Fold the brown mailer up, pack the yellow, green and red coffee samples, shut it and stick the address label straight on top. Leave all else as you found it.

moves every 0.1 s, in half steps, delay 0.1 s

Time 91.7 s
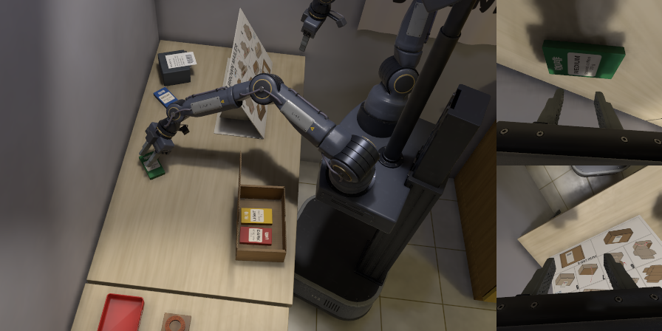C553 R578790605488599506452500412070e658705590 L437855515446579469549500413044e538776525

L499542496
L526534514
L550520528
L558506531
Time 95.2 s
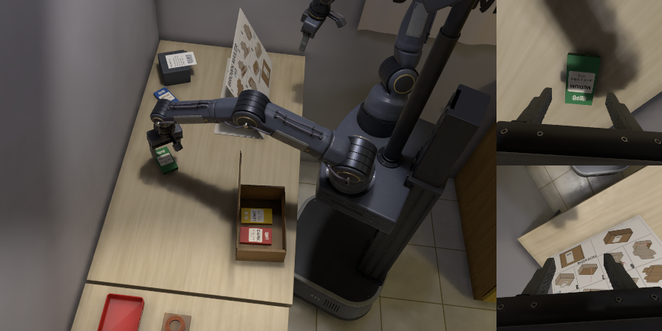C553 R578790604488599506452500412070e658705590 L458849524494599511413500451078e528757494

L500522500
L496546501499502499500
L494562503
L493558504500502500476
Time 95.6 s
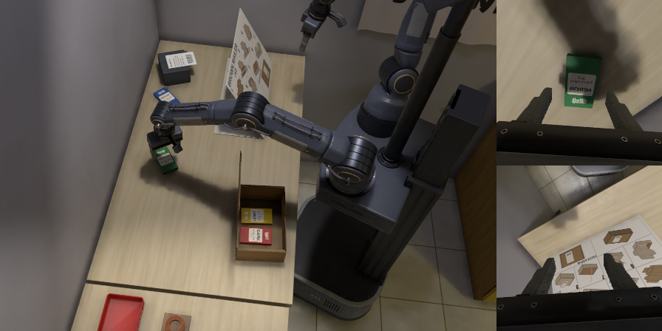C553 R578790604488599506452500412070e658705590 L457856525494599511412500452078e526764495

L497544503
L497532503
L499516501
hold
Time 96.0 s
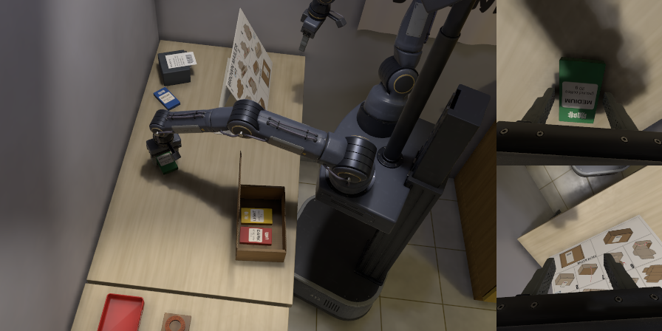C553 R578790604488599506452500412070e658705590 L455864526494599511412500452058e525770496

hold
hold
hold
L524462503500490500500
L548422508500478500500
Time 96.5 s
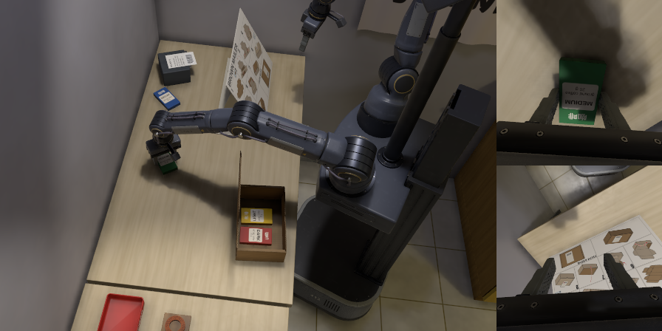C553 R578790604488599506452500412070e658705590 L457863526495599511413501450057e525767496

L572406514500462500500
L588424515500448500500
L602444518500442500500
L610458517500440500500
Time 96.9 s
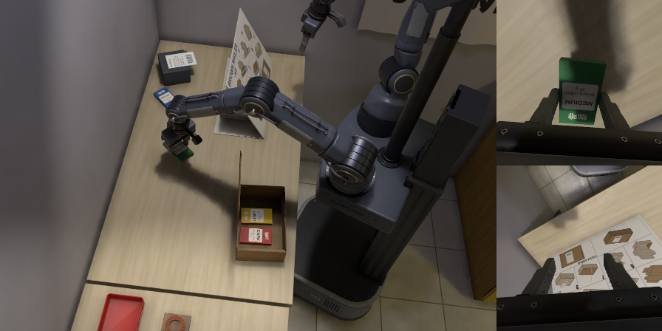C553 R578790604488599506452500412070e658705590 L473847529491599509434500425057e537742498

L614468516499438499500
L614474510499440499500
L619478506499438499500e583440544
L619482501500440500500e586446541
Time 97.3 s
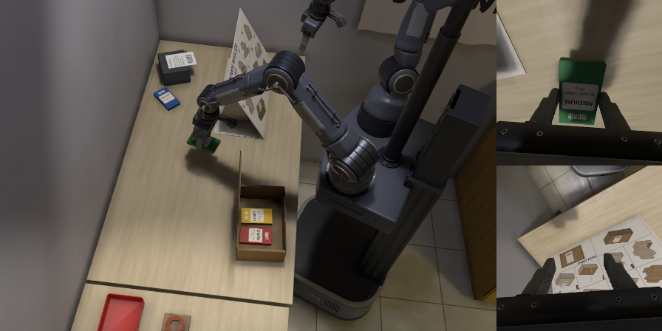C553 R578790605488599506452500412070e658705590 L497841532488599503472500404057e553727506

L615484496500452500500e581454530
L615486490500464500500e577458517
L616488485500480497500e572460502
L613488479e567460491
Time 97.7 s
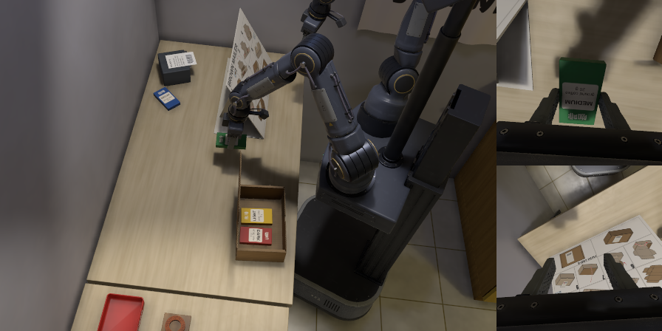C553 R578790605488599506452500412070e658705590 L520839530488599500499500400057e569717510

L607488460e561460475
L595488438500500500500e550462460
L573492413
L549494399
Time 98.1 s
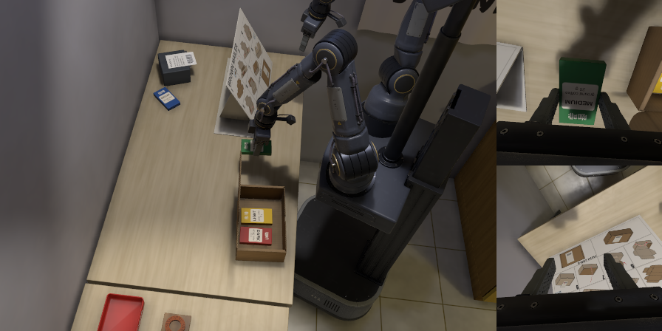C553 R578790605488599506452500412070e658705590 L540837519488599501499501400057e580709502

L529496388
L516498386
L504500388
L494500398
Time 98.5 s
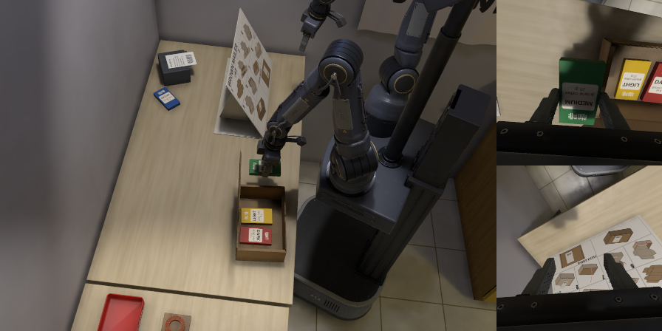C553 R578790604488599506452500412070e658705589 L544836496488599501499501400057e579706486

L490502399
L490502402
L491504400
L490508402
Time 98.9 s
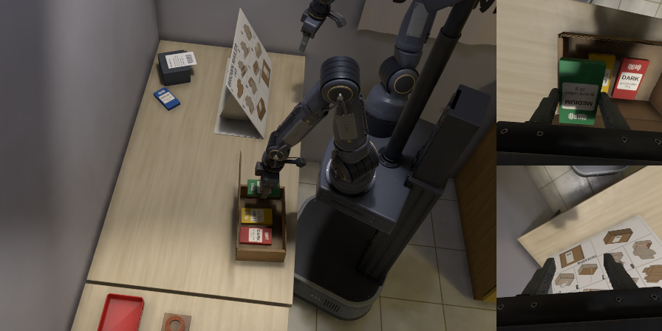C553 R578790605488599506452500412070e658705590 L541837476488599501499501400057e577706470

L489526416
L489548434e435530478
L491572457e407548484
L496588477
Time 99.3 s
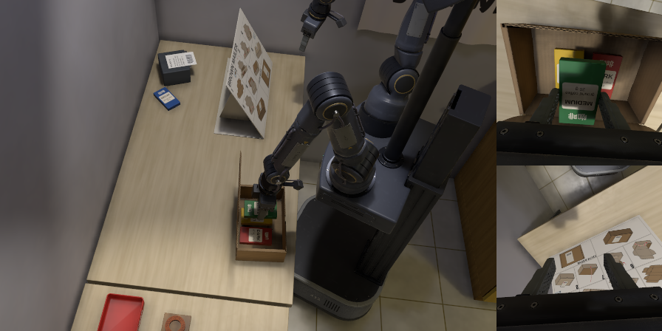C553 R578790604488599506452500412070e658705590 L539846462488599501499501400057e565712463

L498576491
L500554497500500500513
L500530500
L501518501
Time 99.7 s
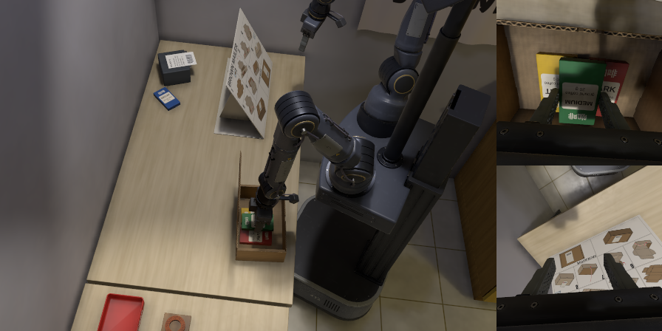C553 R578790604488599506452500412070e658705590 L538859461488599500499500400057e552723459

L503508500
hold
hold
hold
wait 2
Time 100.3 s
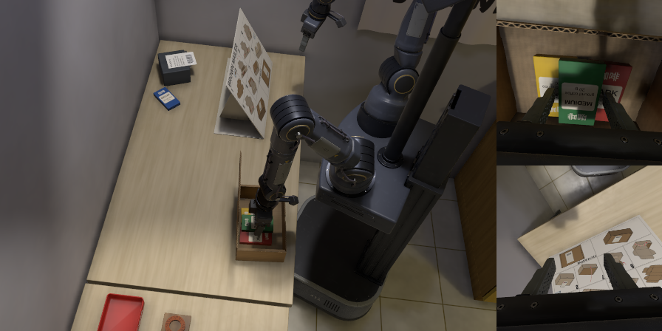C553 R578790604488599506452500412070e658705590 L538860461488599500499500400070e551724459

L503466500
L504434499499500501460
L510414499499500501460
L517418501500500500460
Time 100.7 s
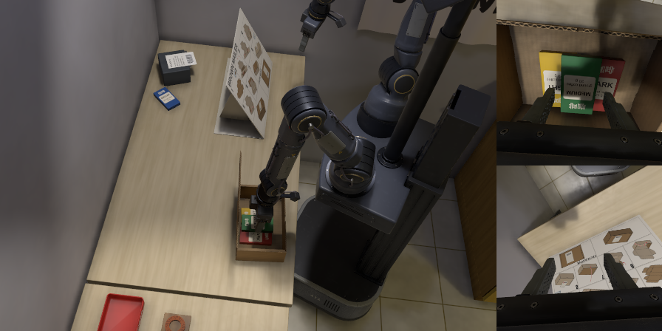C553 R578790604488599507452500412070e658705589 L539849461488599500499500400070e562714463

L521430500
L526442499500500500500e590464492
L526454499500500500460e579474477
L516476499e545488481
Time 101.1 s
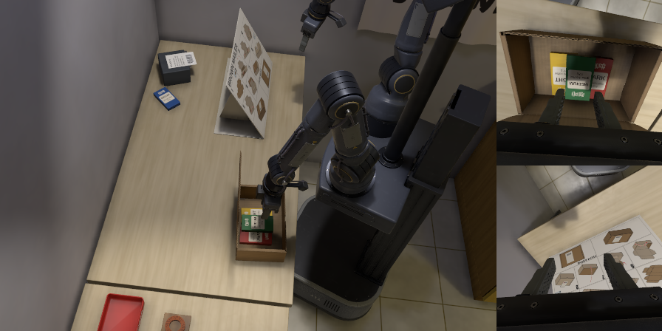C553 R578790604488599506452500412070e658705590 L544837461487599501499500400030e581706462

L507492499e513496494
Le499500501
hold
hold
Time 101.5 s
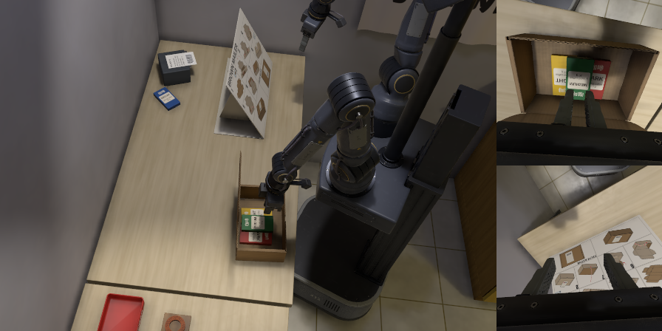C553 R578790604488599506452500412070e658705590 L544836461488599500499500400016e583706461

hold
B499501502
B496505512
B490512526
B484520543
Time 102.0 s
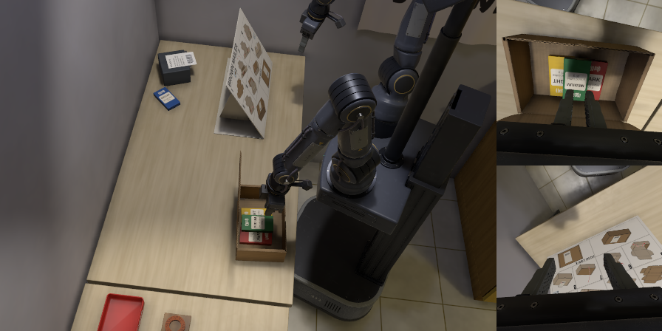C553 R575790600488599506456500410070e656705587 L547836455488599500502500400016e585706456

B478526555
B474531567
B472533571
B471533574
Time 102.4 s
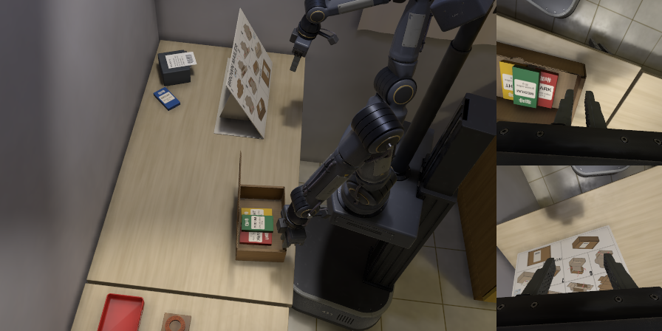C553 R565790571487599504472500404070e646705573 L562836423488599498520500402016e600706431

B471532573
B472531570
B476528562
B481522548
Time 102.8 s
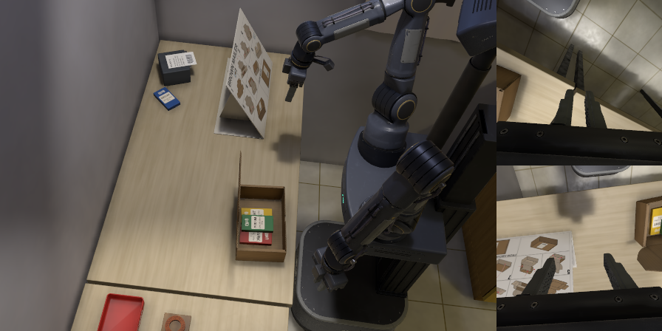C553 R560790538486599501492500400070e639705557 L586836392488599496539501408016e621706408

B486516536
B493508518
hold
hold
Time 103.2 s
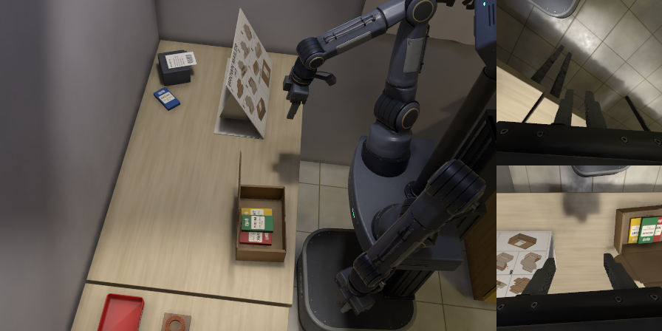C553 R559790527486599500498500400070e637705550 L596836384489599495545501411016e629706401

hold
hold
hold
hold
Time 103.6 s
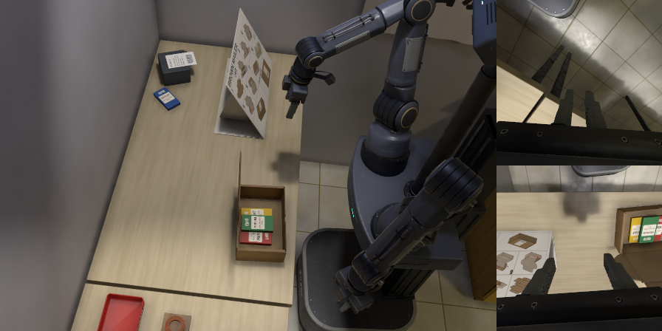C553 R559790527486599500498500400070e637705551 L595836384489599495545500411016e629706402

hold
R478512481500490500460 L466484519500502500500
R457526462500476500460 L431472538500508500500
R450530459499460498460 L422470543500526500500
R460524465499448498500 L435474537500546500500
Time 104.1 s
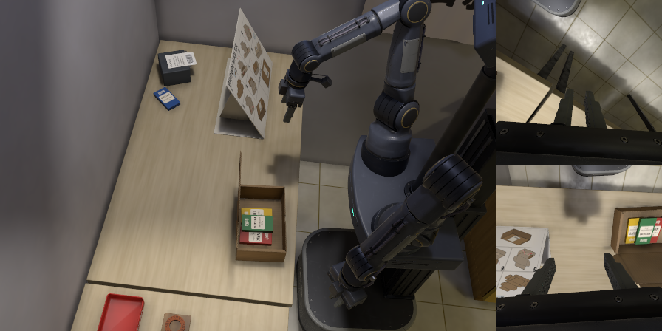C553 R553793522487599499510500400070e628705546 L586832389489599495541500409016e627705405

R467520469499444498500 L446476531501556498500
R469520469499442498460 L448476530501558498500
R465520470499442498472 L446476531502558499500
R465520470499442498500 L446476533502558499500
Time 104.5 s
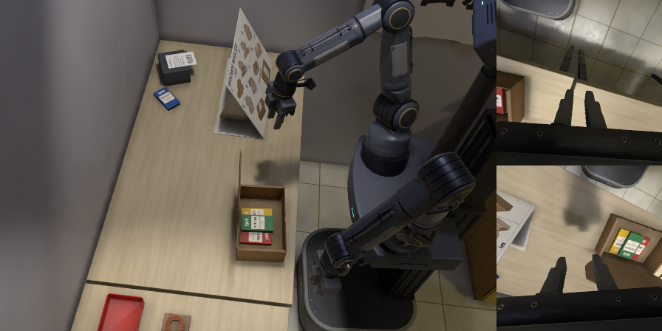C553 R546798515491599494548499412030e617707542 L574828395490599500503500400016e625706405

R467520469499442498500 L446476533502558499500
R468520471499442498500 L446478531500558500500
R466520472500442500500 L446476531500558500500
R465520470499440498500 L445476533501558498500
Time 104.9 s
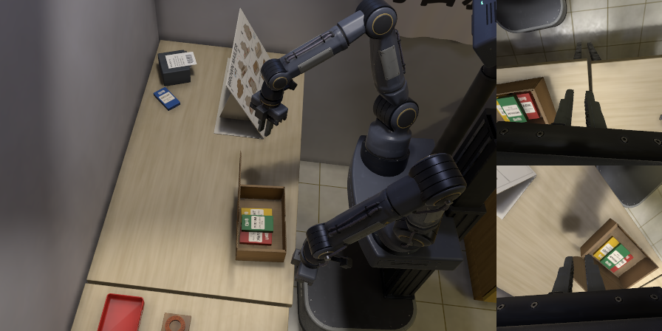C553 R538803509496600491579498439016e606712540 L562823402491599504462501408016e620707406

R466520472499440498500 L446476533501558498500
R464520474499442498500 L446478531499558498500
R463520477499442498500 L446476531500558500500
R460520480499446498500 L446476531502558499500
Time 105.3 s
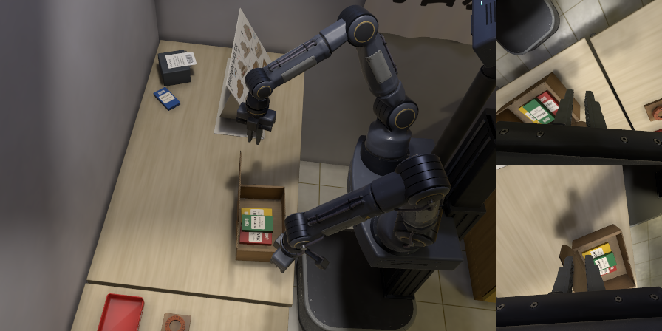C553 R530807503502600490597496477016e594718537 L551818408496600507428502431016e612709407

R457520484500464500500 L444476531502558499500
R460518490501484502500 L446478531499558498500e455518516
R476510494 L446478531500558500500e453520516
L444478531502558499500
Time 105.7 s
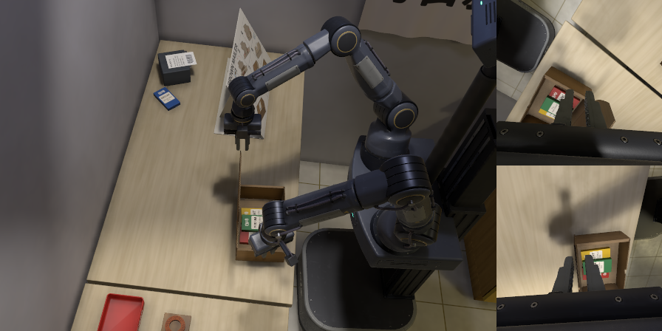C553 R522811500504600491600496499016e586725535 L539814414500600509406503466016e604712409

L438480531502552499500
R502498501 L433486528500542500500
L437496520500524500500
L448502514500510500500
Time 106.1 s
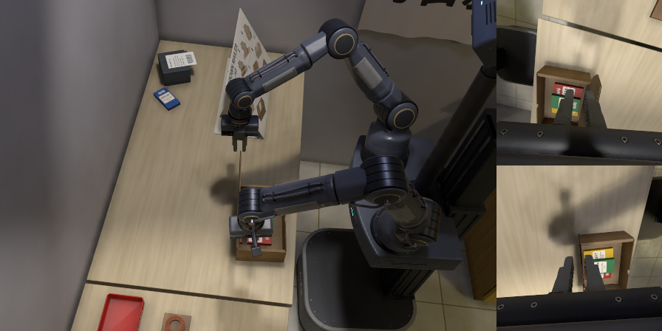C553 R521811500504600491600496499016e586724535 L526810420504600509400504500016e593719412

L472504505
L490500503
hold
hold
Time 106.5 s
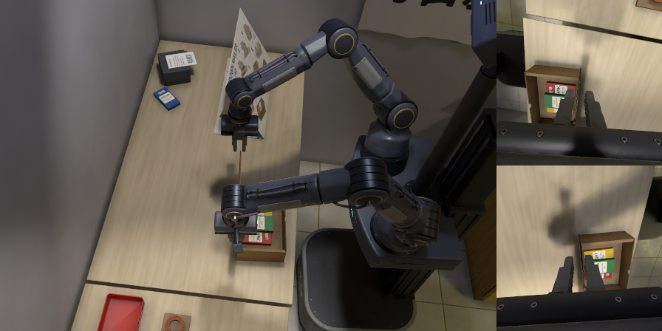C553 R521811500504600491600496499016e587724535 L520811421504599509400504502016e589721413

R504522499500506500500 L506522500498494501500
R508546500500512500500 L508546500499490502500
R508554500 L508554500
R506544500500504500484 L506544498501496502484
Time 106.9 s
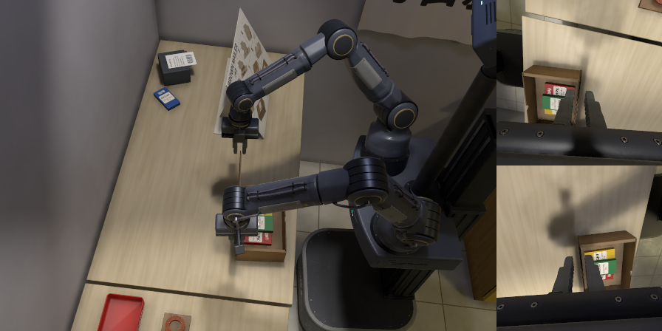C553 R522817500503600491600496494016e585726534 L521817421503600509400503497016e588722413

R506524500500504500500 L506524500500496500500
R508508500501510502500 L509510502500490500500
R516498498501526504500 L517498502499474504500
R526498497502544508500 L526498504498456509500
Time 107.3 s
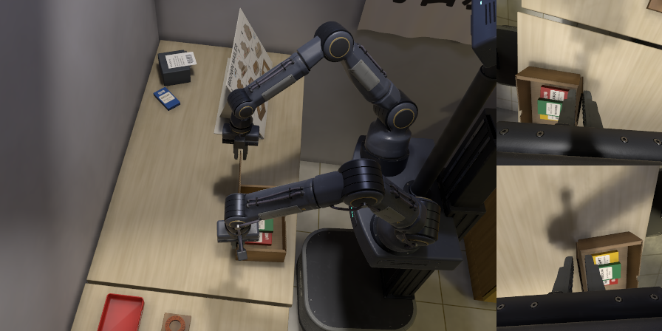C553 R523822500502600491599497488007e585725534 L522822421502600509400503492003e588722413

R531498494502558506500 L531498507500442506500
R530498490501566502500 L530498511499434502500e522478529
R526498487500568500500 L526498514500432500500e517482535
R525498483500570500500 L525498518500430500500
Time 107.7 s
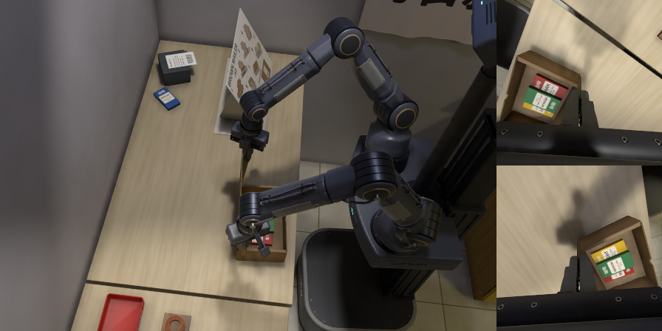C553 R529822498496600492586500449002e591720530 L527822423495600507412499452002e594716418

R524498479500570500500 L523498519499428498500
R521498478500570500500 L522498521499430498500
R516498475500572500500 L519498524500430500500
R514498474500570500500 L517498527500430500500
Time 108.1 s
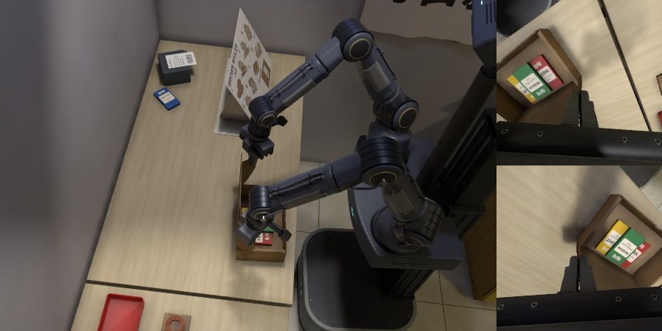C553 R533822494492600495551500414002e596717522 L532822427493600505446500416002e598714425

R512500474500566500500 L513498528501432502500
R512502476499562504500e519496447 L513502526502438506500
R522508480496550517500 L520508522503450518500
R533516483498540532500 L531514517504460532500
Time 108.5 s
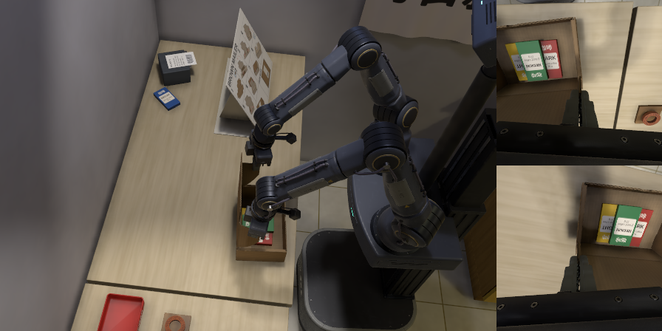C553 R535822489488599499508500400002e601715511 L534822432488599501489500401002e602712433

R539524492499522544500 L539524508503478543500
R542532495499508550500 L540530502502492549500
R541536498500500549500 L539534500501500551500
R535534499501500545500 L532532498501500543512
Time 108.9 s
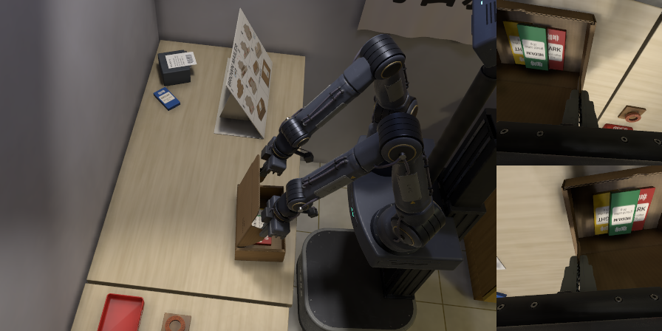C553 R542828487457591500495498400002e615713495 L542828434458591500503501400002e609709433

R521522501501500529500 L520520497499504527500
R507508502501500510500 L507506496496508509500
hold
R501500502 L502494501498502499500
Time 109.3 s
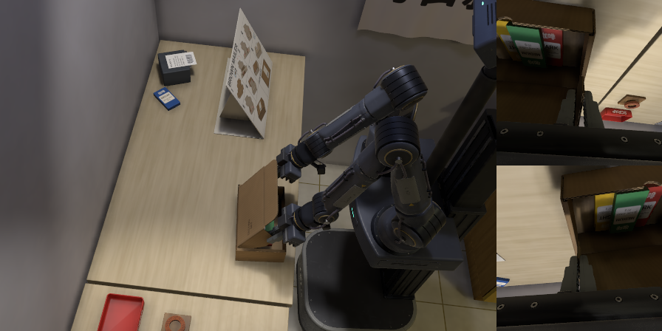C553 R546831487443582501495498400002e621717482 L545831433443582501499500400014e606710432

L517470502498500492500
R504502501499500502500 L528448497500500484500
R508508500498500509500 L524444473501500471500
R510512499500500515500 L514452449499500463500
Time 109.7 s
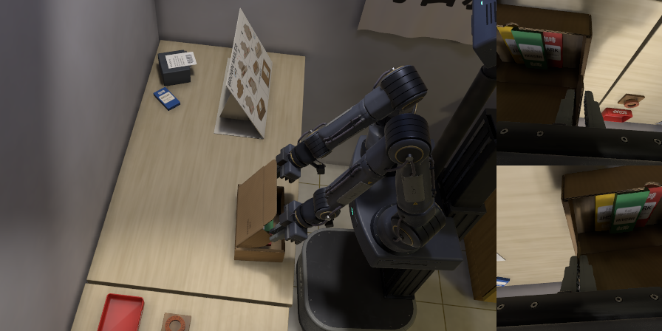C553 R546832487442581501495497400002e622718480 L549825432449586501499500400014e618705430

R506508500501500510500 L503472456499500473500e516494467
Le502498468
L501498498e498500468
Le500500467
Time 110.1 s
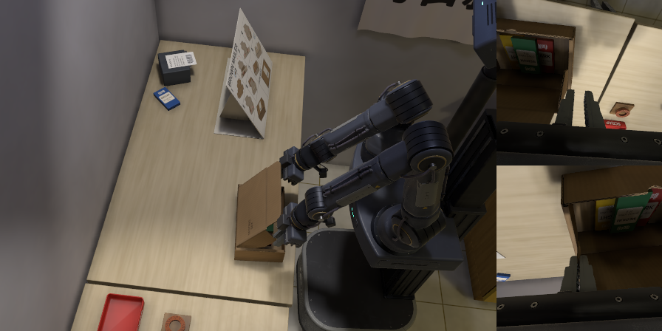C553 R547833487437578501495498400002e624721475 L549820425463593501499500400014e620704423

L502498501e500502467
Le500504467
Le499504465
Le497504466
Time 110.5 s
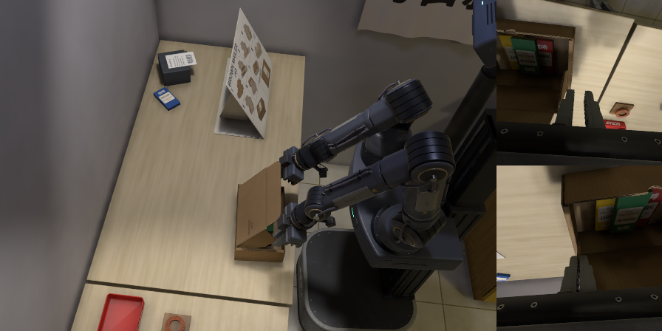C553 R547833487437578501495498400002e624721475 L549820425463593501499500400014e620705416

Le497506466
R502502501499500502500 L501494502499500498486e499506465
R508512500499500513500 L490464503497500482500e499508463
R512522499500500525500 L482428511499500463500
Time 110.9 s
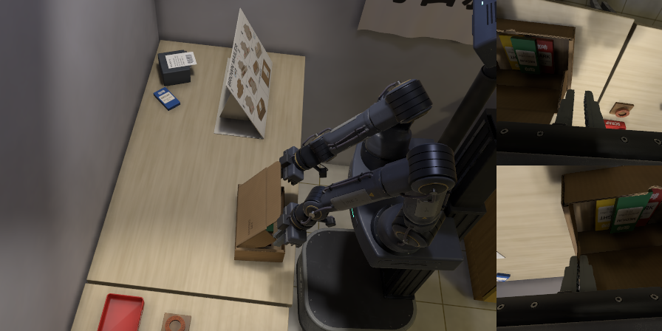C553 R547833487436577501495498400002e626724472 L549819425464593500499500400014e620706409

R515526500499500529500 L495418543501500454500
R513522501498500525500 L516436576502500460500
R511520503499500521500 L532460601499500473500
R509514502500500516500 L542484605499500488500
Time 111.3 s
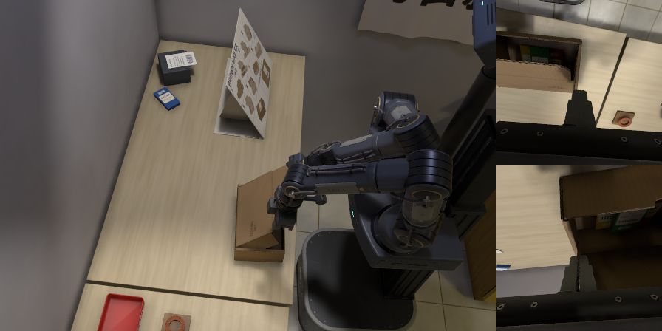C553 R549838487423563502496497400002e634742454 L549805435492600500499500400000e616706411

R505510503499500511500 L545510602
R504506501498500507500 L546530596
L536546567501500498500
L527548532501500496500
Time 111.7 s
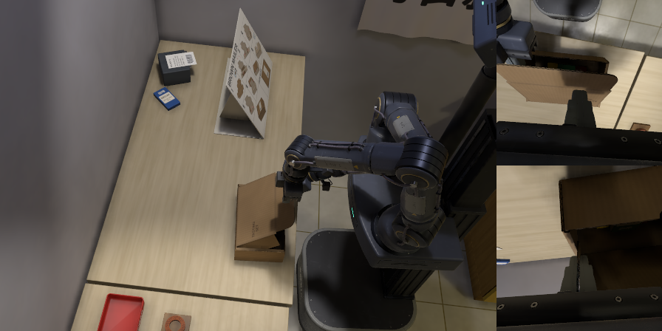C553 R550840487418557501496497400002e637749450 L557808455495600499499499400000e613706419

R502500501500500500500 L519536510500502494500
R502500501500500500514 L517522502500502492500
R502498501502498499500 L509508502500500494500
R501498504504496499500
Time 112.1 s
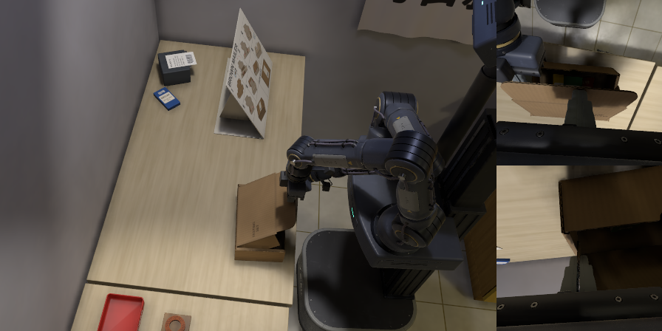C553 R550840487418557502496497400002e637749450 L561815457500600499498499400000e610707421

Re491496504
R505496503
R525480500e520472513
R546462502e544448526
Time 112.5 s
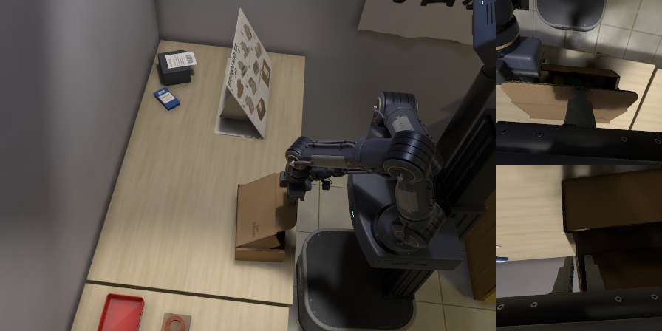C553 R550840487418558501498499400016e638747451 L561815457500600500499500400000e610708421

R542456526500500484500e499398566 L506504500
R521464557501498465500e440362613 L511508501
R492476558501492456540e402360647 L511514501
R470486535498482459540e394388666 L513520501
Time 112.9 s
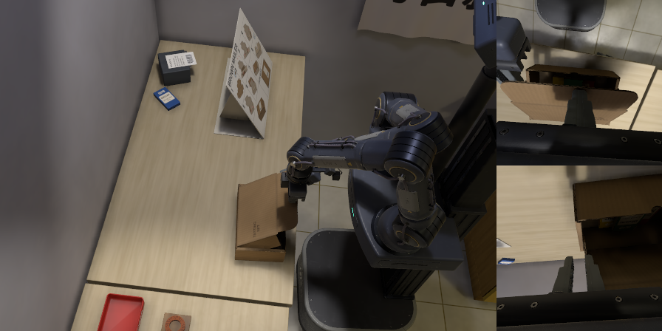C553 R557832494428570501499499400016e630723471 L562816457500600500499500400000e610708421

R453490510495476466540e396418674 L517522502
R448492499496472468540e402442689 L519526501
R456494481503468472540 L521534501
R459496463508466475540 L521544501
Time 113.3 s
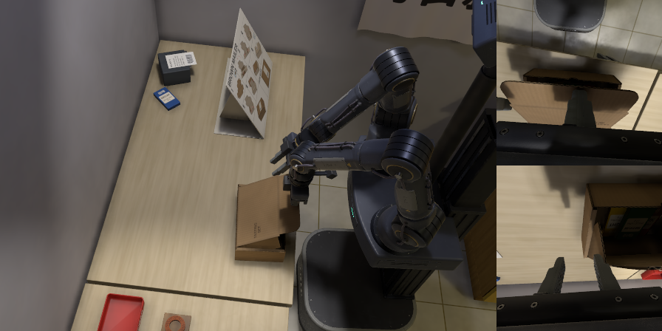C553 R547831496449585488515496401055e611710507 L565821457500600499499499400000e609708423

R463500444510464475540e420522622 L518554499
R461502436511460470533e415542594 L514562498
R463504429512456468500e411558562 L508566500
R465504429512454466500e413568531 L504566501
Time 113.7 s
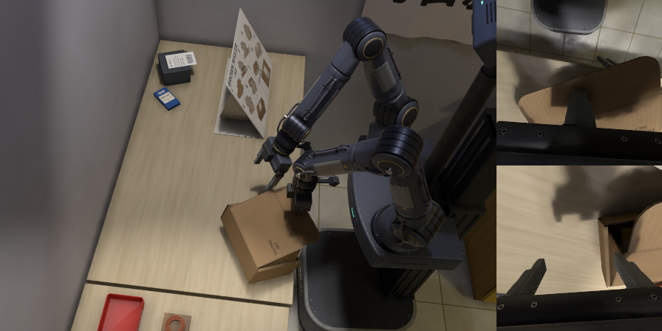C553 R538831485470594486540499409110e594718526 L568833457501600499499499400000e602712428

R463506429510454466500 L504560501
R463510429510454466500 L502552501
R465524439511460470500 L501536502
R475548453510466477500
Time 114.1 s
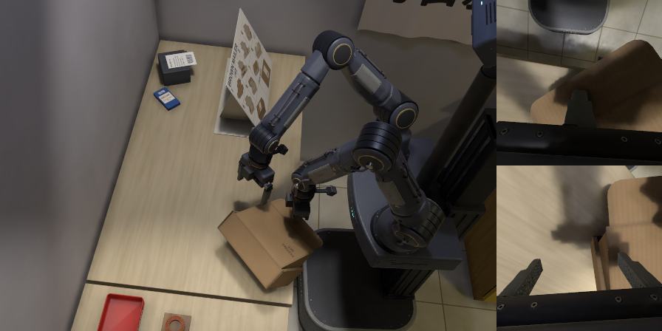C553 R530833471497599488566493426110e577734523 L568845457501600499499499400000e595717434

R486552471508476483500
R495532489
R499506498
hold
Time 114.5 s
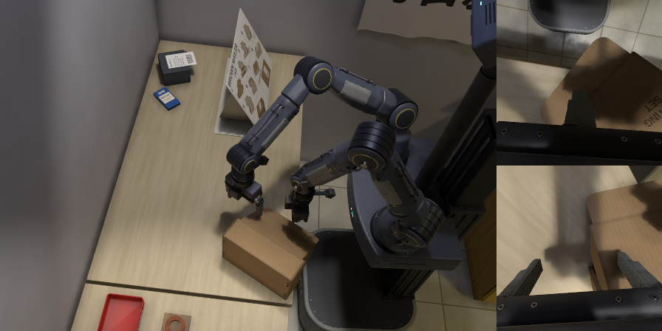C553 R527841466509599493575489435110e572743517 L568846457500600500499500400000e594717434

L502500501
hold
R495486503 L506480490503504503500
R484464508 L513444470509510510500
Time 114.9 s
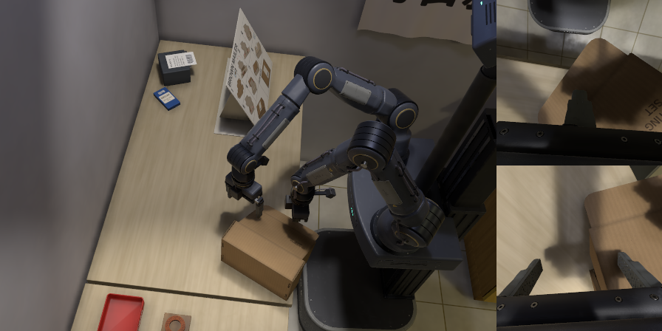C553 R527841466508599493575489435110e572743517 L568846457500600500498500400000e596716433

R476444510500500500460 L519422447514516515500
R474440511500500500460 L521420430517518516500
R480454509500500500460 L521438420514518515500
R487476507 L522454410514518515500
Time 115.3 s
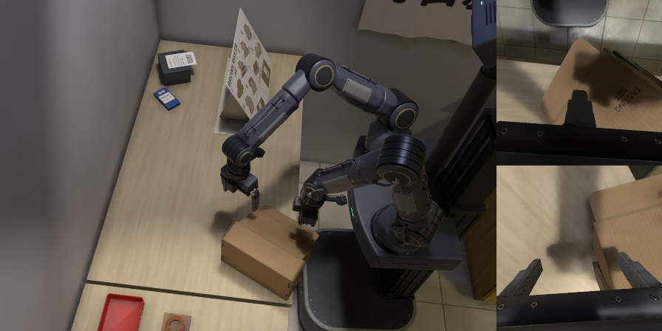C553 R522830468508599493575489435110e573741519 L572831446491599510487509401000e615707410

L523470407514516515500
R502500501500500500465 L523478407514516515500
R502498501 L520484410512516513500
L517494413512516513500
